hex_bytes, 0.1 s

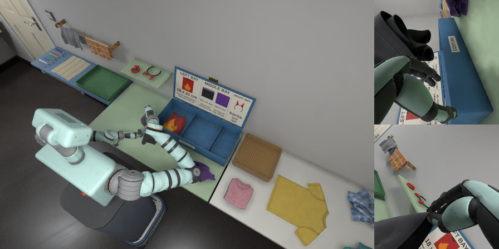R -212 931 707, -14 82 55, -20 -57 80, 0, tips 14 39 102, 18 49 106, 3 44 104. L -336 1248 755, 46 61 64, -89 31 34, 49, tips 13 -9 104, 18 -70 105, 4 -70 105. Base. Camera 1385, 0 83 56, 100 -1 0

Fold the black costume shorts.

7FD7FD7FE800800800FFF8008008008008008008008008008117DC7F57CF756847689800800800800800800800800800800800800
